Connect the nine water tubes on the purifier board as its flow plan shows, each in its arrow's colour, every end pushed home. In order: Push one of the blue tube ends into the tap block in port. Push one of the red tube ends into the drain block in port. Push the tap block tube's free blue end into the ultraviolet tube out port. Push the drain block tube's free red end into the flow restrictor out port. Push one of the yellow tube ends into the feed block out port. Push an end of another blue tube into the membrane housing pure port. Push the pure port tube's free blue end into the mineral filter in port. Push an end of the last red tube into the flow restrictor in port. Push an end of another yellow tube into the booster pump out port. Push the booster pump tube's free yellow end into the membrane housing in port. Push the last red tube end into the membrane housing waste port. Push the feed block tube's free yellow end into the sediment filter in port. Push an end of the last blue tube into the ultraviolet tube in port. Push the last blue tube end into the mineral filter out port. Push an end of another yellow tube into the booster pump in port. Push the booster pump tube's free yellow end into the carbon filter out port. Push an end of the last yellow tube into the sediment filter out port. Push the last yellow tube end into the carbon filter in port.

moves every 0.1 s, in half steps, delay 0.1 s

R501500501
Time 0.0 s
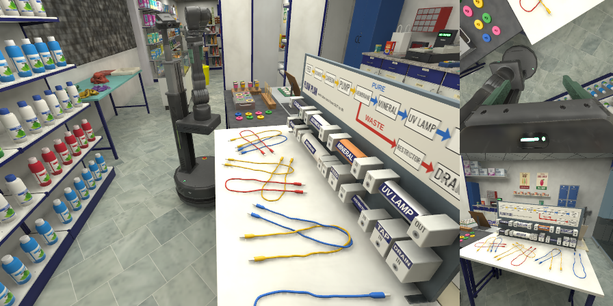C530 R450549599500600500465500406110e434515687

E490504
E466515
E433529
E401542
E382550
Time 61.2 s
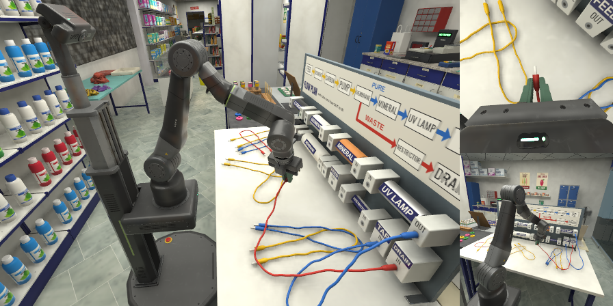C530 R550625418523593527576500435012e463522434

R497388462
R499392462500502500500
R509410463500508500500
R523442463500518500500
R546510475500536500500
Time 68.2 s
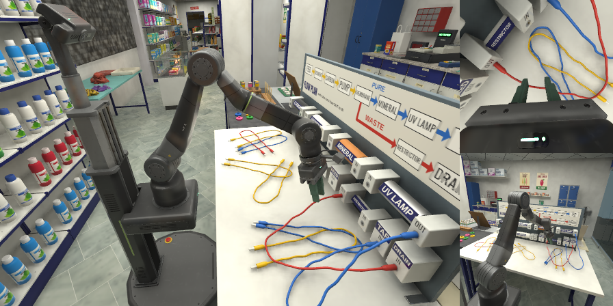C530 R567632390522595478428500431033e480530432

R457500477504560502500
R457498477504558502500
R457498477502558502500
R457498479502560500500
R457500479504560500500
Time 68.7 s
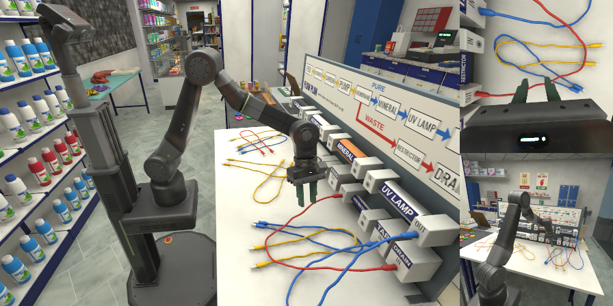C530 R555632383504596473401500487033e479530431

R457500479504558500500
R459498481502558500500
R457498481502558500500
R457498481504558498500
R459500481504558498500
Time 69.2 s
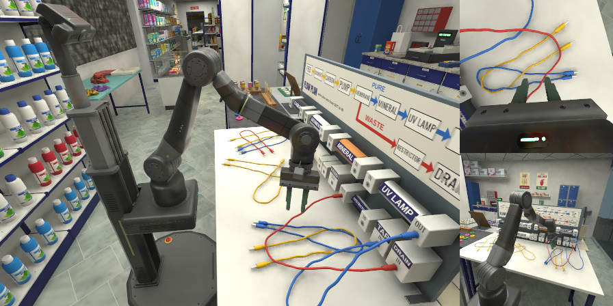C530 R544632378491597477407500537033e478529427

R459502481502558498500
R457504481502558498500
R455504481502556498500
R455508481502556496500
R455510479502556496500
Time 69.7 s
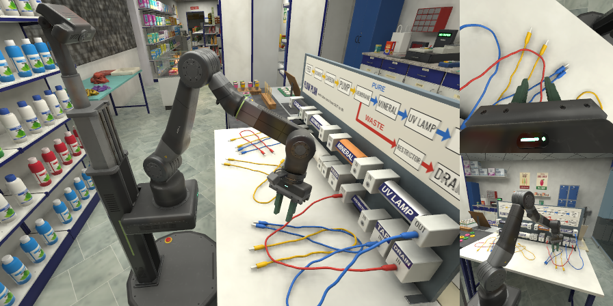C530 R533634372483598487441500580033e476529422

R455512479502554496500
R455514479500552498500
R453522481500548498500
R455530485500540496500
R464530492500524498500
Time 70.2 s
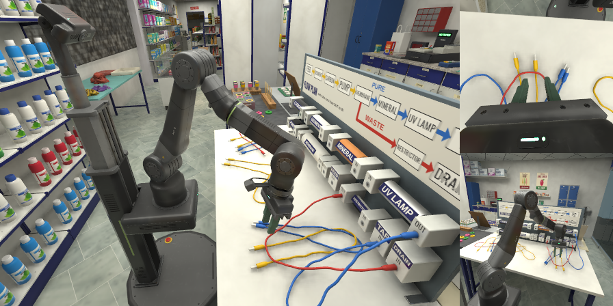C530 R521639366482598498486500599033e473529416

R476524498
R486516501
R492508501
hold
hold
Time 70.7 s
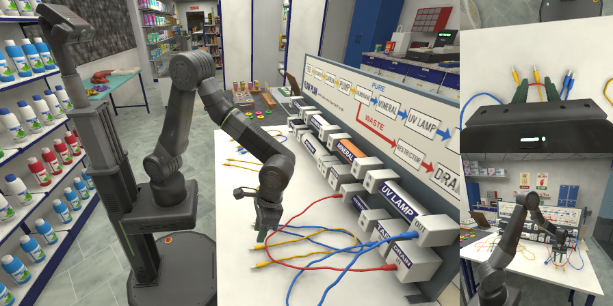C530 R516644365483598499493500600033e473529415

hold
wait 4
R500514504499496508500
R502534504497490518500
R502550502496486524500
R502556502496484524500
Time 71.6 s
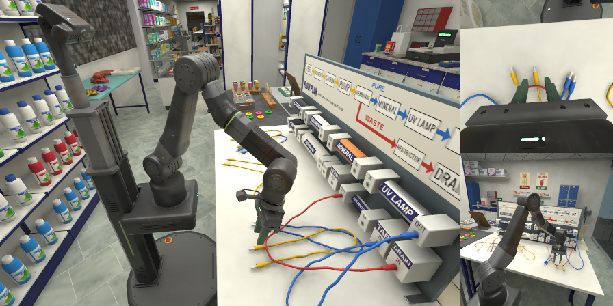C530 R517649365474596497488500599033e481534413

R500550502497490516500
R500536502
R498516502
R496502502500500500500
R498500500500500500467
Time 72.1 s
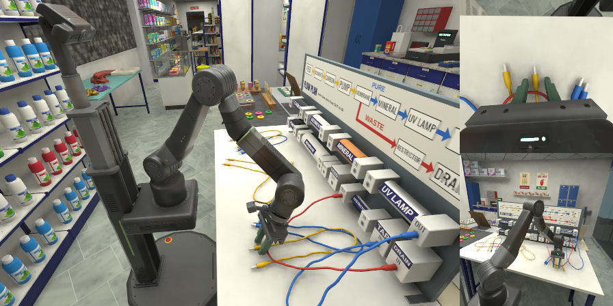C530 R517659365465593494482500598033e488539412

hold
hold
hold
R498500500
hold
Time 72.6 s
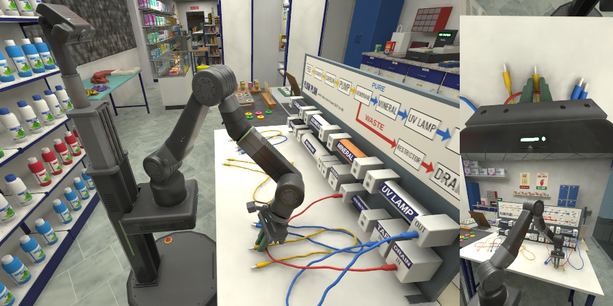C530 R517659365465593494482500598012e488540412

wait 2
R498480504500498500500
R495458514500496500500
R491452545500484500500
R487458577500472500500
R485466599500464500500
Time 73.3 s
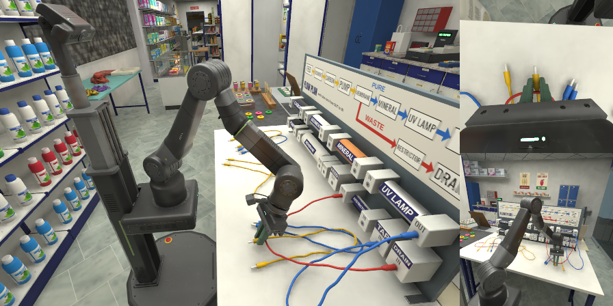C530 R516652372465593490473500596012e481532420

R483472607500460500500
R486472609500458500500
R493470608502454500500
R505462603502450500500
R520454594502448500500
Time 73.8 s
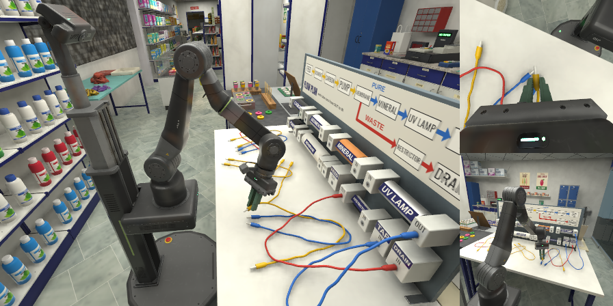C530 R513643401472593477437500577012e467523439

R535448579502446500500
R546444565502444500500
R552440556500444500500
R557438552500444500500
R559438550502444500500
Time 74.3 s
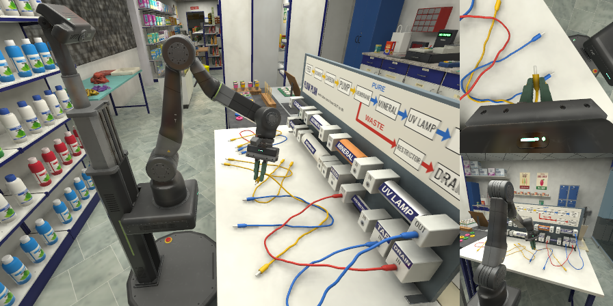C530 R525628421487593466406500535012e457520447

R559438550502446500500
R559438550500446498500
R557444548500444500500
R556464534500442500500
R557488514500442500500
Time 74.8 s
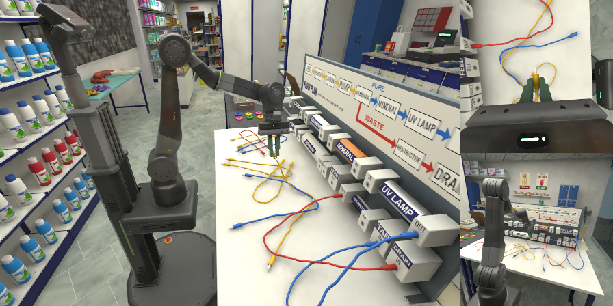C530 R541612434506593464402500481012e455519449

R555514494500442498500
R554532480500442498500
R550534473500440498500
R546528475500440498500
R542524479498440498500
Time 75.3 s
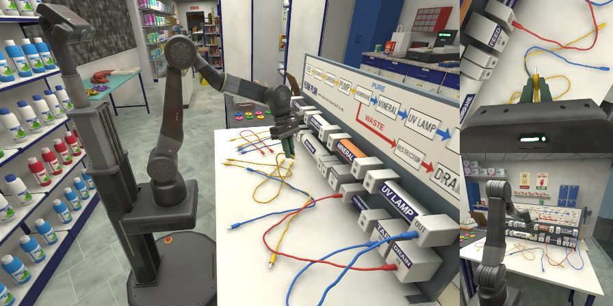C530 R558618430527593475431500428012e461521447

R542524479498440498500
R544526479500440500500
R544532479500440500500
R544548479500442498500
R546560479500444498500
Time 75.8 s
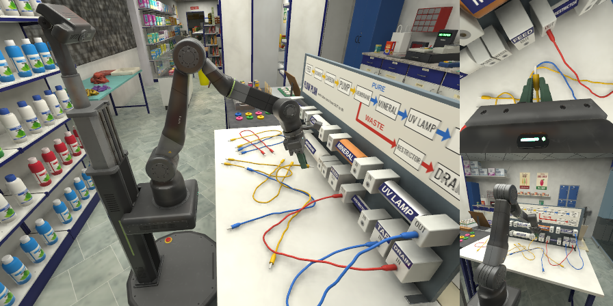C530 R569626425536593491476500403012e472525443

R549564483498456498500
R551558489498468498500
R540540495500482500500
R528522500
R516510501
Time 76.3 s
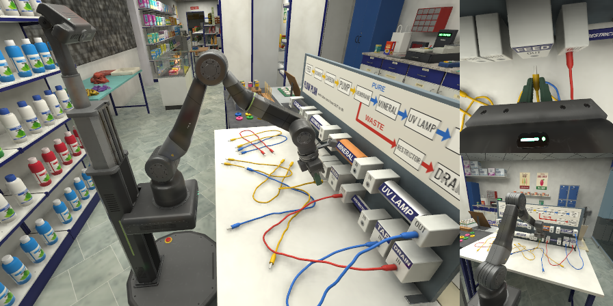C530 R582641422538593503507500400012e487534439

R508504501
hold
hold
hold
hold
R506498502
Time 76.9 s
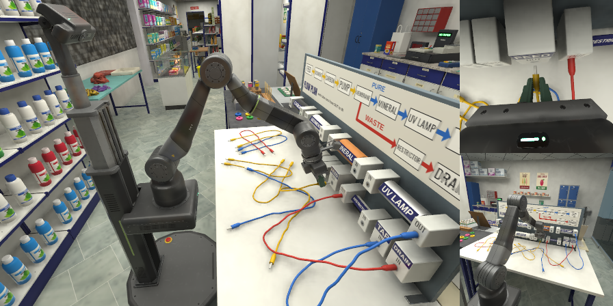C530 R584642422538592502507500400012e488534439

R512500503500500502500
R514500501
R514500501500500502500
R514498501500500502500
R514498501500500502500
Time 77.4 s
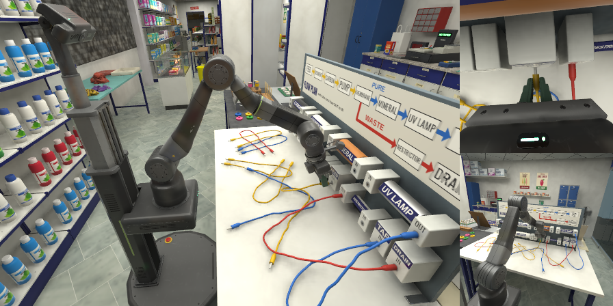C530 R587642422536593502507500400012e491537440

R520500501500500498500
R522500504500500496500
R522500504500500494500
R528502502
R532502502
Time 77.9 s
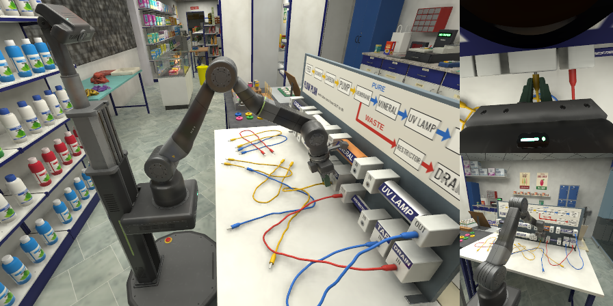C530 R590642422535593503507500400012e493539439

R532502502
R530502504501500492500
hold
hold
hold
R520502501
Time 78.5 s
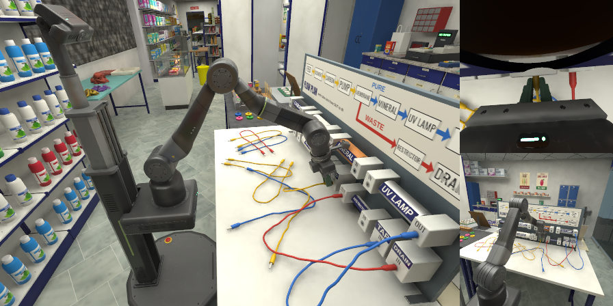C530 R590642422535594503507501400012e494539440

R512502501499500492500
R504500500
R498500502
R496500502500500496500
hold
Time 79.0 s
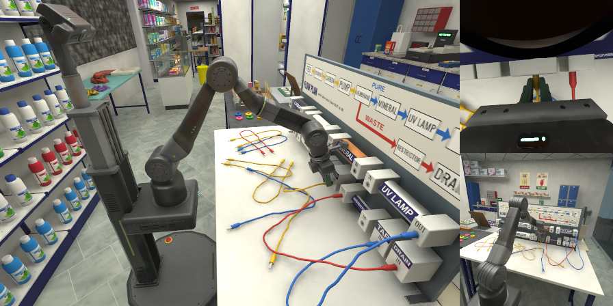C530 R590642422537593502507500400012e493538440

hold
R498498500500498500518
hold
hold
hold
hold
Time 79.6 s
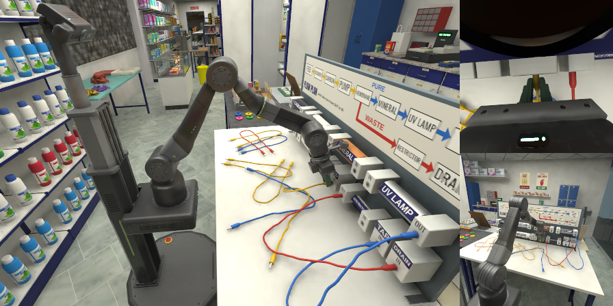C530 R590642422537593502507500400023e493538440

R498498502
R492488501
R484466499
R480454499
R482456499
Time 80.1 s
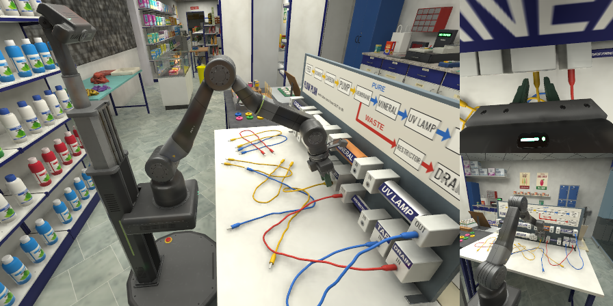C530 R588638422537593502507500400030e488534440

R488468499
R492480499
hold
R498496500
hold
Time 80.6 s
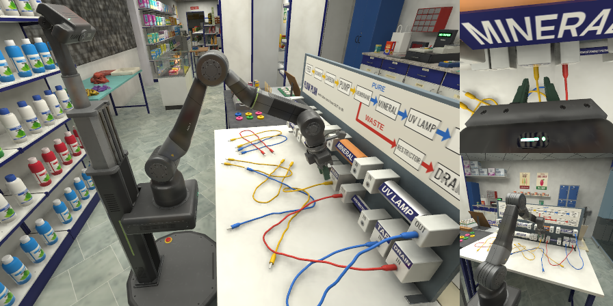C530 R586632422537593502507500400030e485532440

hold
hold
R487498509500492500500
R477498520500480502500
R464498532500466502500
R451500539500454504503
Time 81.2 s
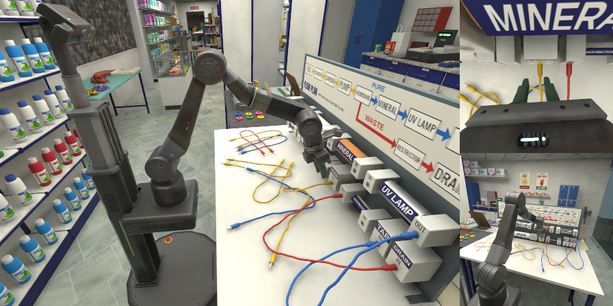C530 R581632426535593508522500402030e482531440

R445500544498446506500
R443500548498442506500
R443500546498442504500
R443498544498442504500
R445498542498442504500
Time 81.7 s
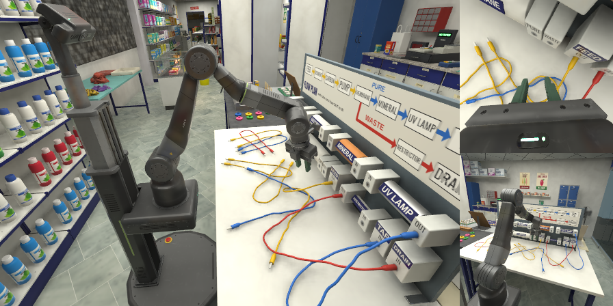C530 R565632439522595523573499432033e475527442

R447500540496442504500
R449500539496442504500
R449498537496442504500
R449498537496442502500
R447500536496440502500
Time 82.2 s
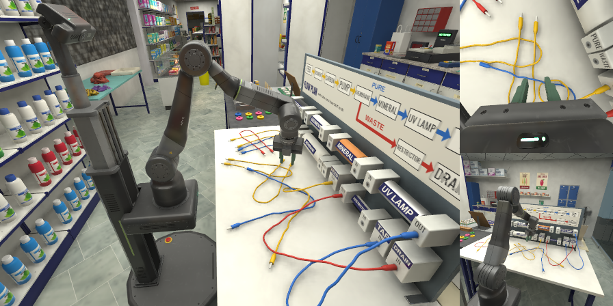C530 R551632450505596526598500481033e471525445

R447500536496440502500
R450498535496442500500
R450500535496444500500
R450502535496444500500
R447502536496444498500
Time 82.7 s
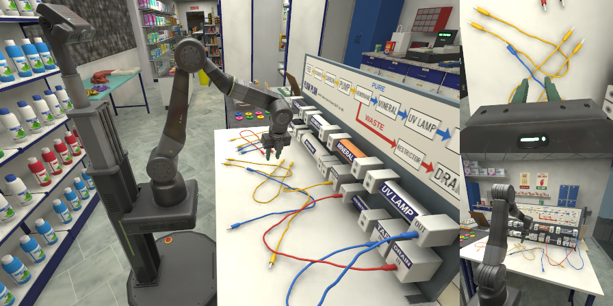C530 R539633459493597522595500531033e466523449

R445504538496444498500
R445508538496444498500
R445510538496446498500
R445518538496454498500
R449528537498462498500
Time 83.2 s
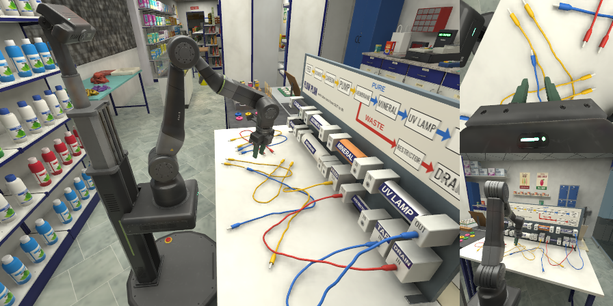C530 R524636470487598512567500574033e459521454

R464528526500476498500
R481524515
R489516507500500500500
R494508504
hold
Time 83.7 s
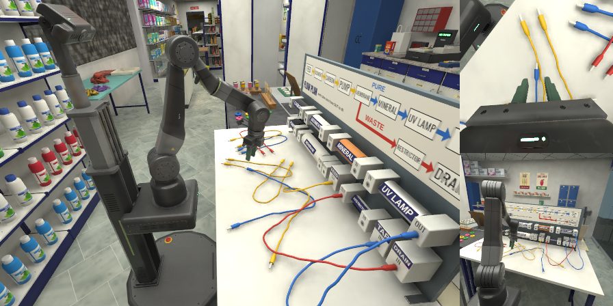C530 R518642474486598510559500581033e459521456

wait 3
R498500498
R500500496
hold
hold
R498500500
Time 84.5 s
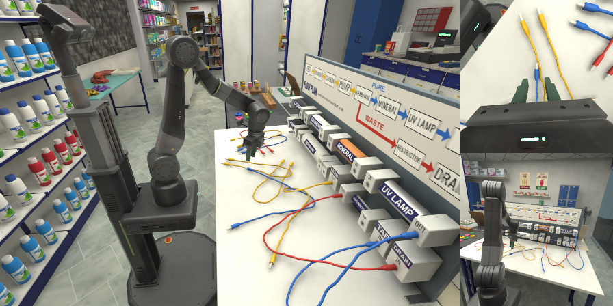C530 R518642474486598510559500580033e459521456

hold
R498502498
R503512488504502504500
R509528479509506511500
R518544469513510517500
R521552463515512519500
R516550471511508515500
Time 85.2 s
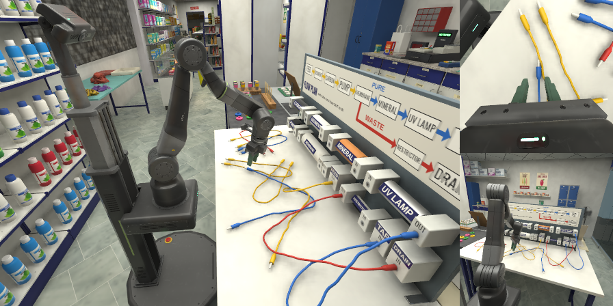C530 R521649469477596518564500577033e473526455

R509542485508504507500
R502532498
R502520506
R503510514
R505502518
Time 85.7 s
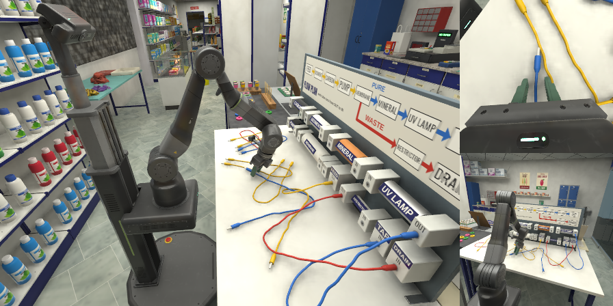C530 R524659467473593524566500575033e481531455

R495500518
R483500519
R475498520
R475500520
R479502517
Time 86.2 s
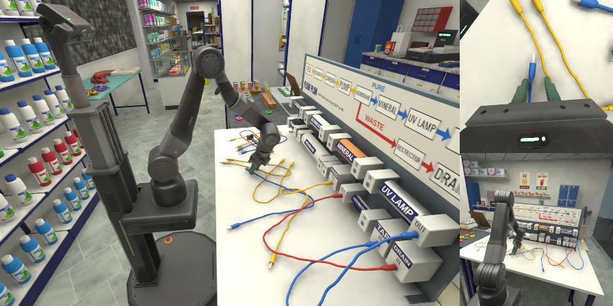C530 R521659472474594524566500575033e479530458

R485502511
R490502505
hold
hold
R498502500500500502467
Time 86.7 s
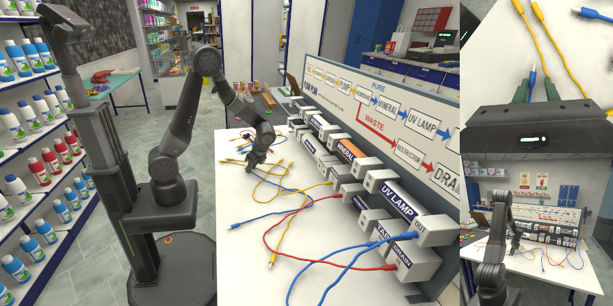C530 R518659474474594524566499575033e478529458

hold
hold
hold
hold
hold
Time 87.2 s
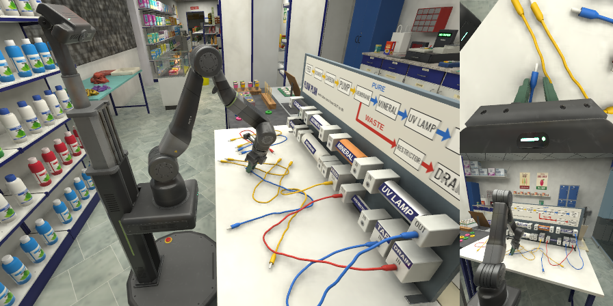C530 R518659474473593524566500575013e478530458

hold
hold
R498482500
R500458500500502500500
R504430496500506500500
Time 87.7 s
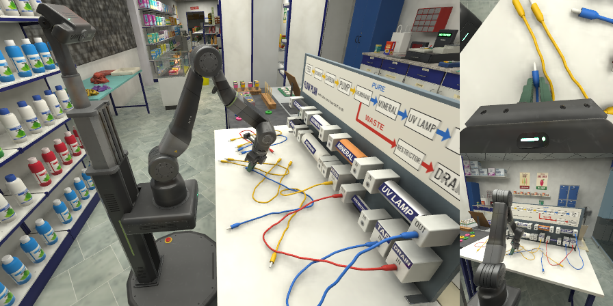C530 R518655474473593524567500575012e475528457

R513412493500514500500
R527408490500532500500
R541412485502548502500
R549424483502556502500
R549438483502558500500
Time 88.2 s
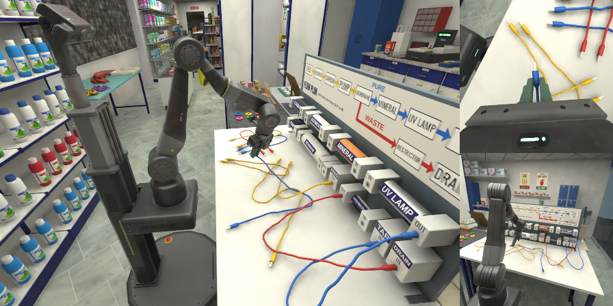C530 R526633472481593531585500553012e463522450

R547456483502556500500
R547470483500556500500
R545484483500558500500
R543494485502558498500
R541498483502558498500
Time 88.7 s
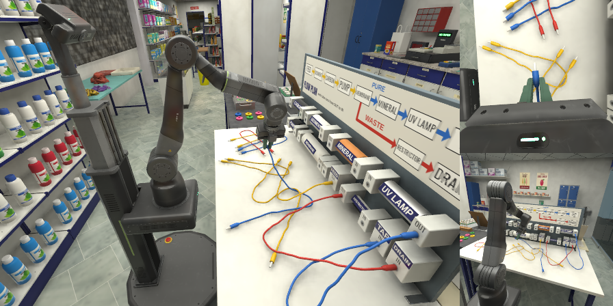C530 R540625467502592538600500494012e460521447

R541498483500558498500
R541500483500558500500
R543500481502558500500
R544498479500556498500
R541500481500556498500
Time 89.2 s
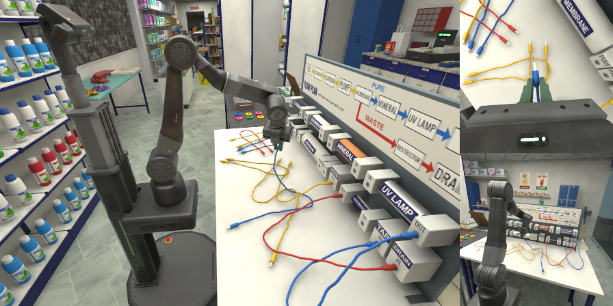C530 R551625462520592533585501447012e461521447

R541506481500558498500
R542512479500558498500
R542522477500556498500
R544530477500554498500
R544538477500554498500
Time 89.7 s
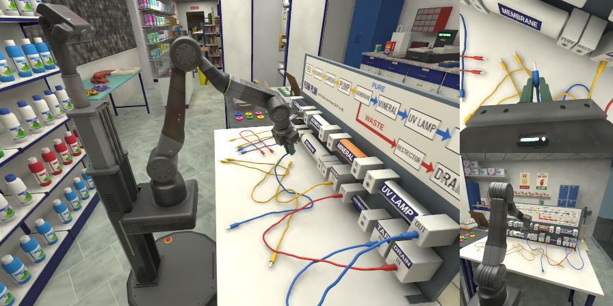C530 R563628456536592518545500411012e467523449

R546544477500552498500
R549546481500544498500
R553544486500532498500
R543532493500516498500
R528518498
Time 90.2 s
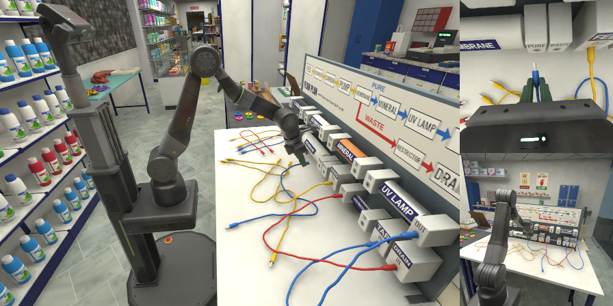C530 R578641451541591503508500400012e481531452

R516506499500502498500
R506502500
R500500500
hold
hold
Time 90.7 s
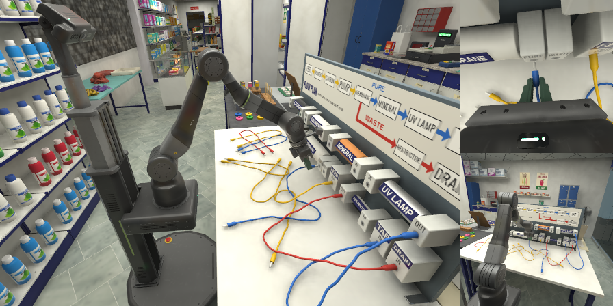C530 R581643451542591502506500400012e484532453

R506498500
R512498501
R514498501
R512498501
R512498501
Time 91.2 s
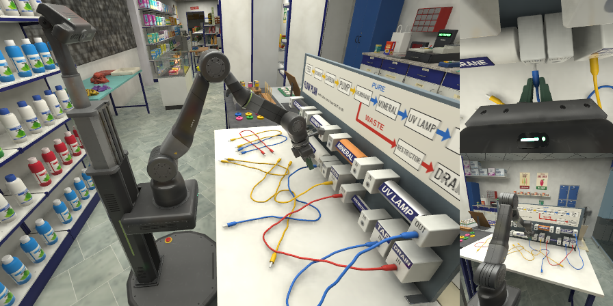C530 R583643452541591503506500400012e486533453

R518498501500500500500
R522500500
R522500500500500496500
R524500500500502494500
R530502500501502492500
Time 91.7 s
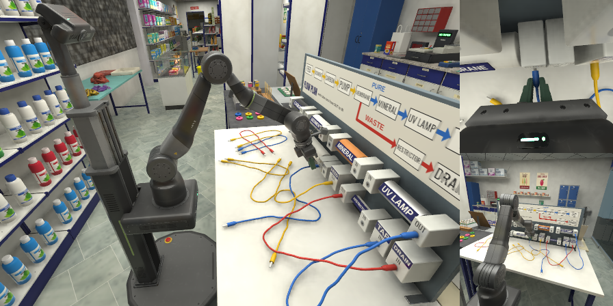C530 R585643452540592503506500400012e488535453

R534502500
R538502501
hold
hold
R528500500
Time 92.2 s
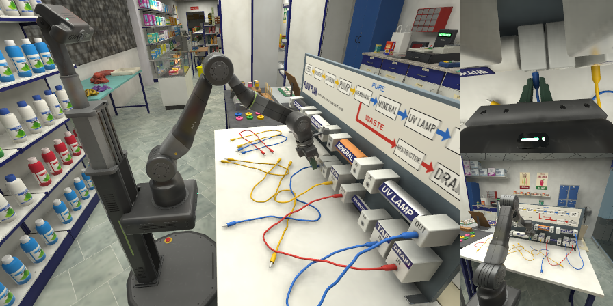C530 R587643452540592503506500400012e489536453

R526500500
R518498499
R508498499
R498498498500500494500
R492496497
